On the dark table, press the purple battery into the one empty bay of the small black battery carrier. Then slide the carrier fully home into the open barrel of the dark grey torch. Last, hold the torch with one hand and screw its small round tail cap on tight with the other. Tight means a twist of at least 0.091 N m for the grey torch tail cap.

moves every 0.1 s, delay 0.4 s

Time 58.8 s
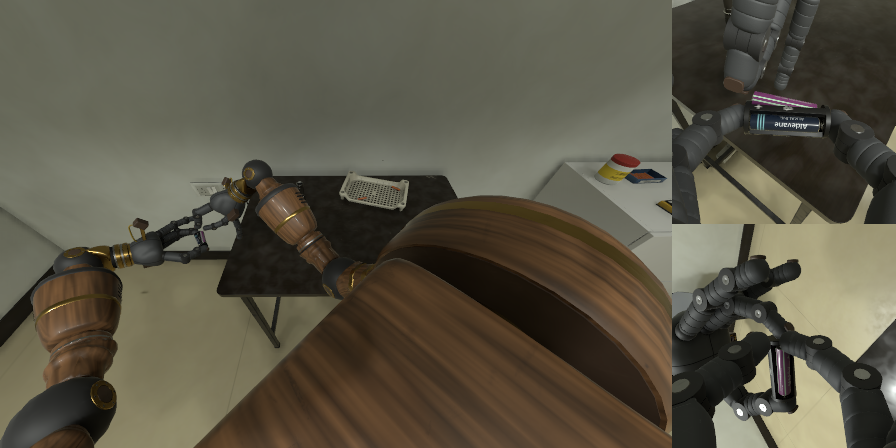C547 R406623367425562479552576539005t500482645i523603629m500505646r477602629e505621324 L403627357576534555559500419049t500535645i523423645m500469646r477423645e412598258

Rt500505500
R500501499t500506500
R501503498t500504499i500499501m500494498
R501502497t500507497i500494505m500489495r500496504
R501501497t500503498m500493497r500495504
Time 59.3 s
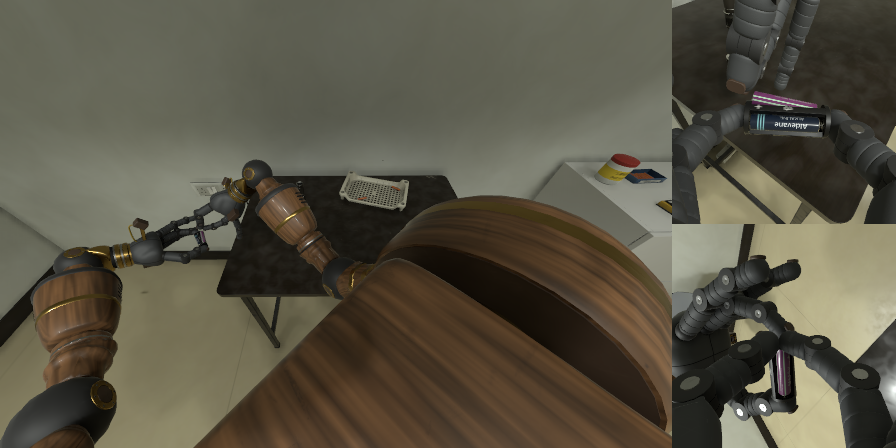C547 R406623367425562479552576539000t500488645i523603629m500504647r477602629e505621324 L403627357576534555559500419049t500535645i523423645m500469646r477423645e412598258

R501500497i500495505r500494505
R502500496i500495504r500494505
R502500496t500506497i500497502m500491496
R501501496t500507497i500500499m500490495r500497503
Rt500508497i500503497m500489495r500498502 Lm500534488
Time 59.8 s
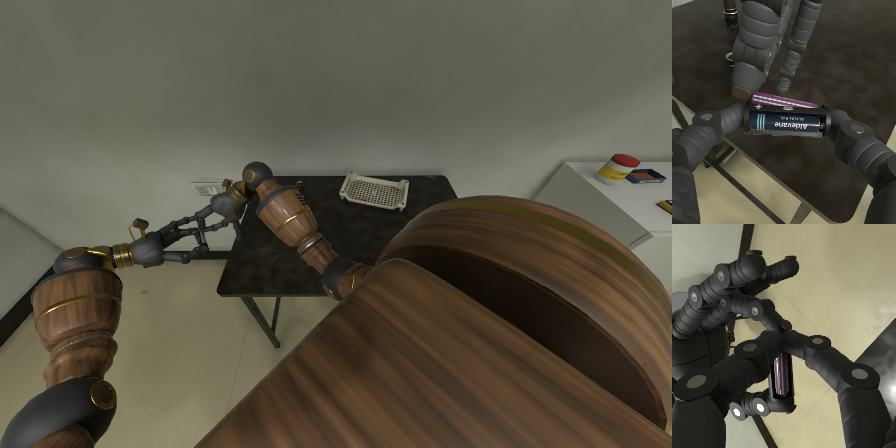C547 R406624366425562479552576539000t500491645i523599632m500504647r477600631e506622323 L403627357576534555559500419049t500536645i523423645m500469646r477423645e412598258

R500501496m500487494r500499500
R500501496t500509496m500486493r500503498
R500501496t500508496
R499502495t500505498i500506496m500490496r500505496
R499502495i500506495r500504496
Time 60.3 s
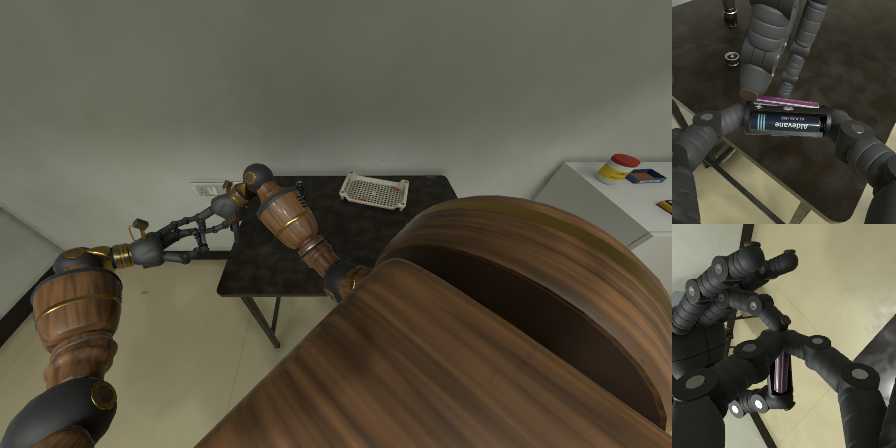C547 R407624365425562479552576539000t500491645i523592638m500504647r477594636e506622322 L403627357576534555559500419049t500536645i523423645m500469646r477423645e412598258

R499502495i500506495r500504497
R499502494
R500502493i500499500
R500502493i500498501
R500502495 Lt500473493m500531489
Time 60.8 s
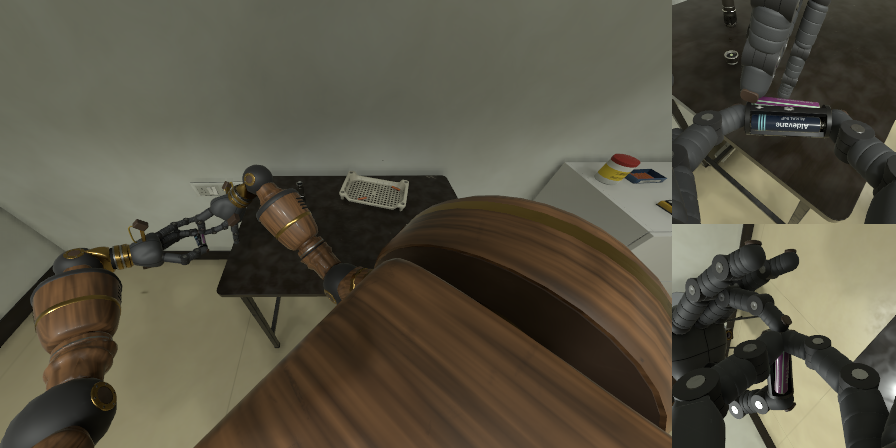C547 R407624365424562479552576539000t500491645i523595635m500504647r477595636e506623321 L403627356576534555559500419049t500536645i523423645m500469646r477423645e412598257

R501501496r500501499 Lt500471492m500532488
R502500498
R503498499
R506496499
R507495499t500506497
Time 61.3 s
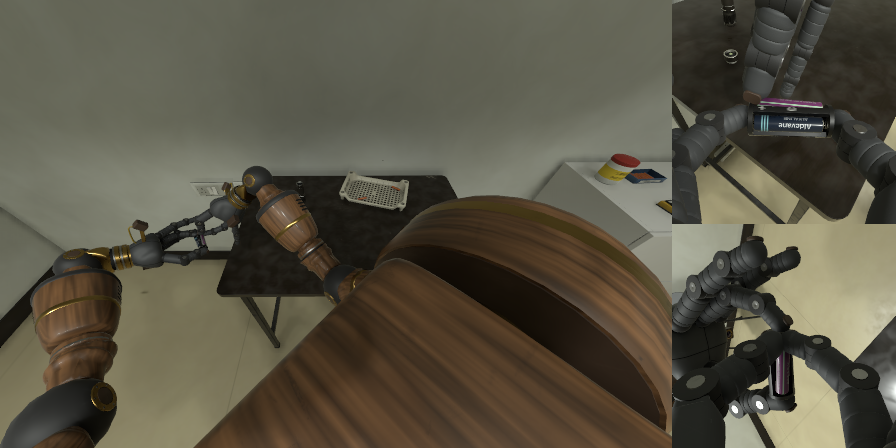C547 R407625364424562480552576539000t500491645i523596634m500504647r477598633e506623320 L403628356576534555559500419049t500538645i523423645m500471646r477423645e412598257

R505496499t500507497m500489494
Ri500499501m500488494r500502499
R501499497t500508497m500486493r500501499
Rt500509496i500498502m500485492
Rm500484491r500499501
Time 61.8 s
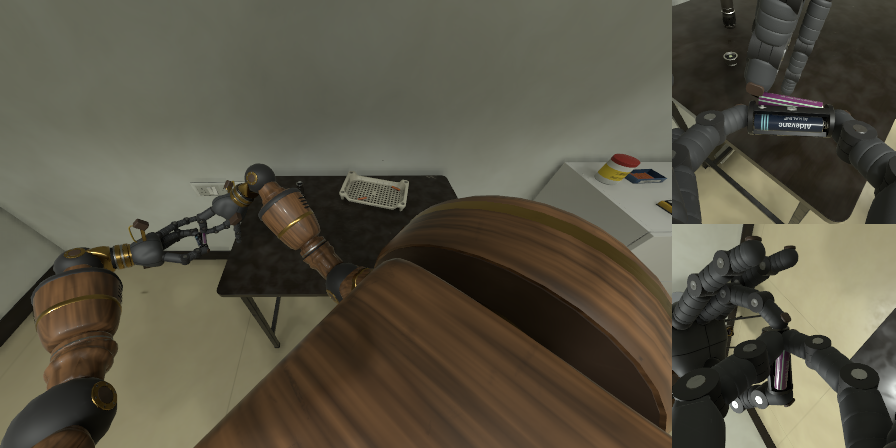C547 R409623365424562480552576539000t500491645i523596634m500505648r477597634e508623322 L404627356576534555558500419049t500538645i523423645m500471646r477423645e412598258

R500499496t500510495i500498502m500482490r500497502
R499499496t500511495i500494504m500481490r500494504
R498500496t500511494i500496503m500480489r500497502
R498500495t500512494i500498501m500479488r500496502
Rt500513493i500499500m500478487r500497502
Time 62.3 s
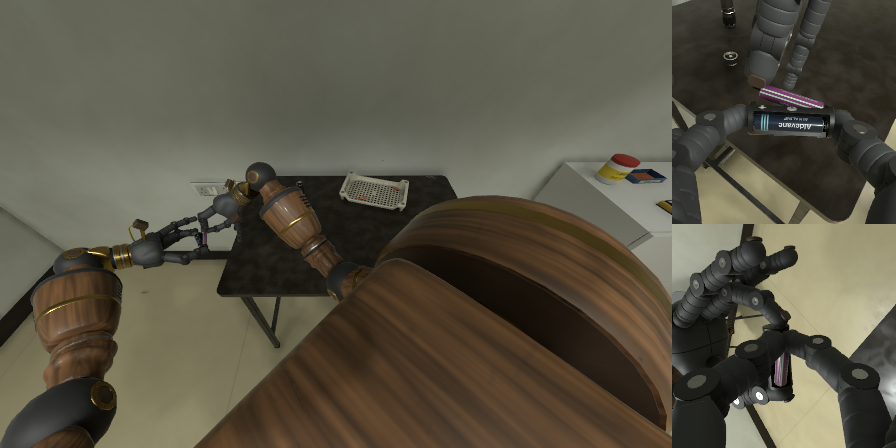C547 R409623365424562480552576539000t500492645i523595636m500505647r477598633e508623322 L403627356576534555558500419049t500538645i523423645m500471646r477423645e412598258

R499500495t500513493m500477486
R499500495t500514493m500476486
R499500496m500475485r500499501
R499500496t500515492i500499501m500474484r500499501
Rt500516491m500472483r500498501
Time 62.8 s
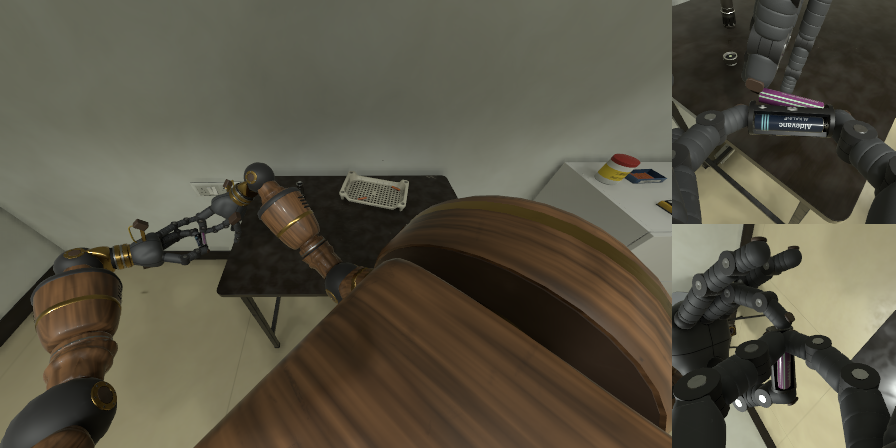C547 R408623364424562480552576539000t500493644i523590639m500505647r477591638e507623321 L403627356577534555558500419049t500538645i523423645m500471646r477423645e412598258

Rt500517491m500471482
Ri500498501m500470481
Rt500518490i500498501m500469480r500499501
Rt500519489m500469479r500499501
R500501496i500499501m500468478r500498501
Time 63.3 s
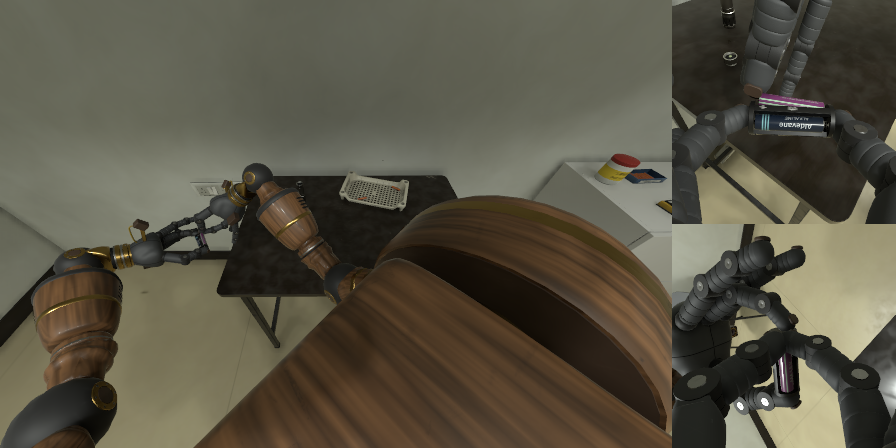C547 R407623364424562480552576539000t500493644i523589639m500505647r477589639e506623321 L404627356577534555558500419049t500538645i523423645m500471646r477423645e412598258

Rt500520488i500498501m500467477
R499501496t500521488m500466476r500498501
R499501496i500498501m500465475
R500501496t500522487i500499501m500464474r500498501
R500501496i500498501m500463473
R500501496t500523486m500462472r500498501
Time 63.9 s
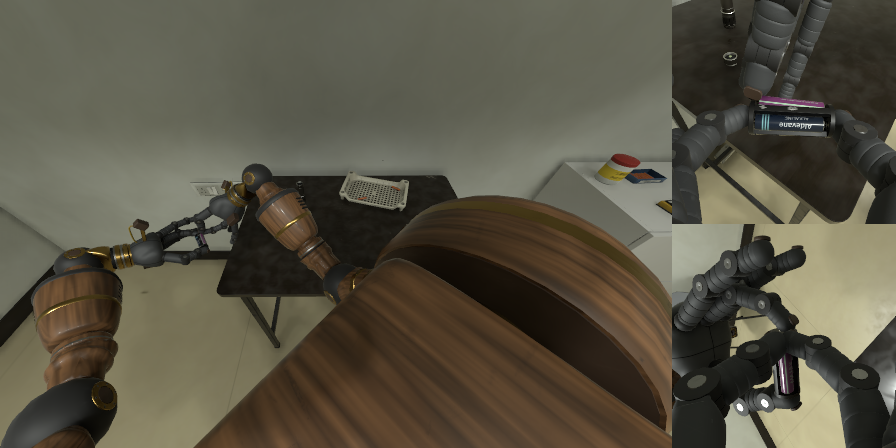C547 R407623364424562480552576539000t500494644i523586641m500504647r477586641e506623321 L404627356576534555558500419049t500538645i523423645m500471646r477423645e412598258

Rt500524485i500498501m500461470r500498501
Ri500499501
Rt500525484i500498501m500460468r500498501
R500501497m500459467r500498501
R500501498t500526483i500498501m500458466r500498501
R499500499t500527482i500498501m500458465r500498501
R499500499m500457464r500498501
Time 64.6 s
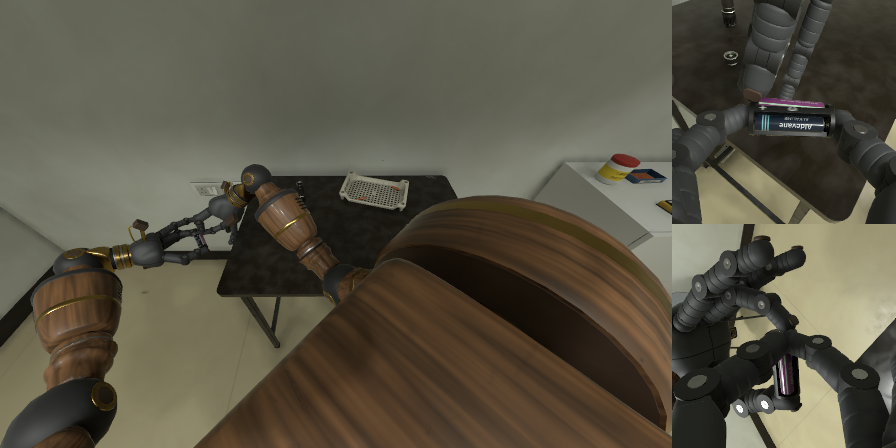C547 R406623364424562480552576539000t500494643i523583643m500504647r477583643e506623320 L403627356576534555558500419049t500538645i523423645m500471646r477423645e412598257

R500500499t500528481i500498501m500456462r500498501
R500500500i500498501r500498501
R499500500r500498501
R499499500
R500499500
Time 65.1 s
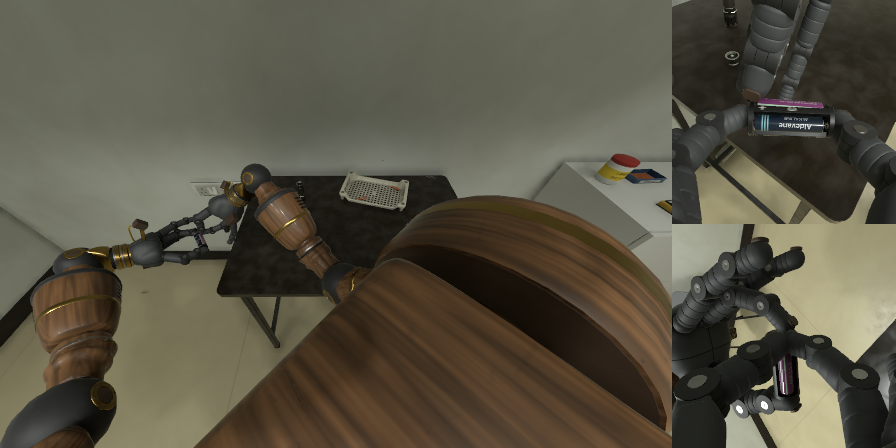C547 R406623364425562479552576539000t500494643i523580644m500504647r477580644e505622321 L403627357576534555559500419049t500538645i523423645m500471646r477423645e412598257

R501498501i500499500
R503498501t500523485i500494502m500462470r500494502
R504498500t500517489i500493503m500469478r500493503
R504498498t500511493i500493503m500477486r500493503
R504499497t500504496i500493503m500486492r500493503 Lt500473493m500531489
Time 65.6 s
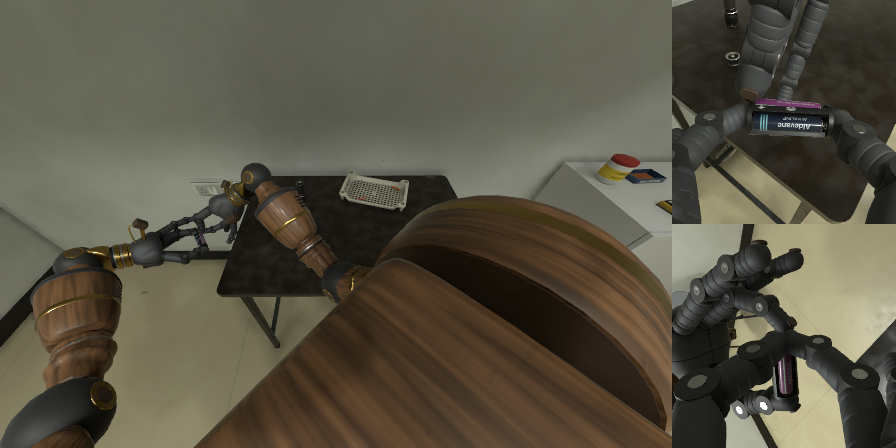C547 R406623365425562479552576539000t500494643i523579645m500504647r477579645e505622322 L403627357576534555559500419049t500537645i523423645m500471646r477423645e412598258

R505500495t500498500i500494502m500497498r500494502
R505501494t500498500i500505498m500498499r500505498
Ri500513494m500498499r500513494
R502500496i500517493r500517493
Rt500511494i500515493m500478487r500515493
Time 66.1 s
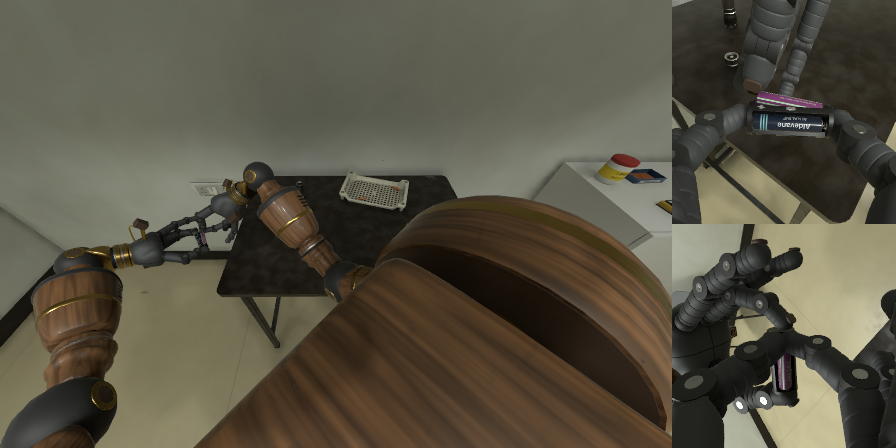C547 R408623365424562479552576539000t500492643i523570648m500504646r477570648e507622322 L404627357576534555558500419049t500537645i523423645m500471646r477423645e412598258

Rt500523486i500508496m500462472r500508496
Rt500528481i500500499m500457462r500500499
R500500496t500521487i500493504m500464472r500494503
R499500496t500514492m500471480r500493504
R498500495t500507495i500493503m500479487r500493503
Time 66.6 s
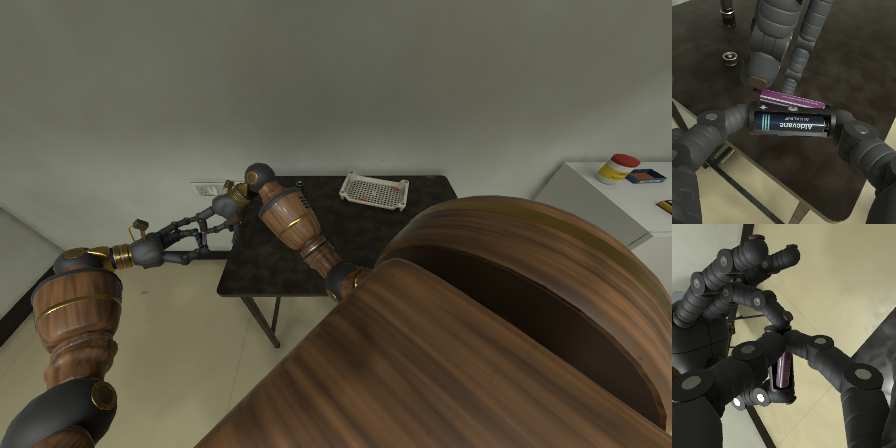C547 R409623364424562480552576539000t500493642i523586642m500505646r477586641e508623321 L404627356577534555558500419049t500539645i523423645m500472646r477423645e412598258

R498500495t500501499i500493503m500488494r500493503
R498500496t500489503i500515491m500504502r500517490
R499501496t500491503i500525484m500505502r500525484
R499501496t500492502
R499502496m500501500
